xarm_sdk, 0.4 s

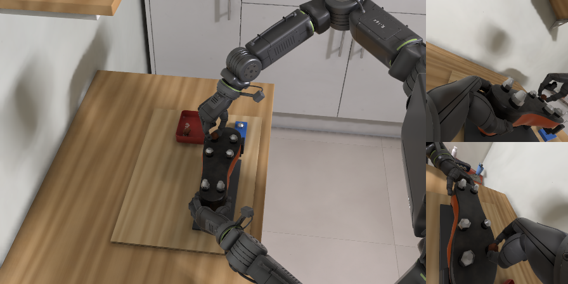R 555 -236 152, -1 -2 -100, 76 65 -2, 5, tips 14 27 104, 13 52 105, 6 37 54, -8 34 49, -18 34 44. L 532 -58 107, -1 -97 -26, -100 1 0, 59, tips 13 -5 105, 17 -77 106, 4 -76 106, -10 -75 102, -23 -73 92. Base. Camera 408 816 1118, 10 -72 -68, -99 -14 0
right.set_servo_cartesian([555.3, -236.3, 152.4, -178.9, 0.2, 130.6])
right.set_gripper_position(54)
right.move_thumb(14.4, 26.7, 103.6)
right.move_index(13.0, 51.9, 104.5)
right.move_middle(5.6, 36.9, 53.7)
right.move_ring(-8.1, 34.0, 48.6)
right.move_little(-17.9, 33.5, 43.9)
left.set_servo_cartesian([532.2, -58.0, 106.9, 179.9, -75.0, -90.3])
left.set_gripper_position(625)
left.move_thumb(12.9, -4.7, 104.7)
left.move_index(17.4, -77.0, 105.9)
left.move_middle(3.6, -76.2, 105.5)
left.move_ring(-10.4, -74.7, 102.3)
left.move_little(-23.2, -72.7, 92.4)
base.move(0.0, 0.0, 0.0)

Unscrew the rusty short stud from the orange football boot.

right.set_servo_cartesian([556.7, -237.0, 152.7, -180.1, -0.4, 184.8])
right.set_gripper_position(0)
right.move_thumb(14.1, 41.2, 98.4)
right.move_index(16.1, 35.4, 98.1)
right.move_middle(5.5, 37.4, 53.3)
right.move_ring(-9.0, 35.6, 47.1)
right.move_little(-17.8, 34.5, 43.2)
left.set_servo_cartesian([532.3, -58.6, 107.0, 179.9, -75.0, -90.3])
left.set_gripper_position(468)
left.move_thumb(14.4, -35.7, 99.7)
left.move_index(17.1, -61.6, 106.0)
left.move_middle(3.3, -66.6, 104.6)
left.move_ring(-9.8, -70.4, 102.3)
left.move_little(-23.6, -73.7, 91.6)
base.move(0.0, -0.1, 0.0)
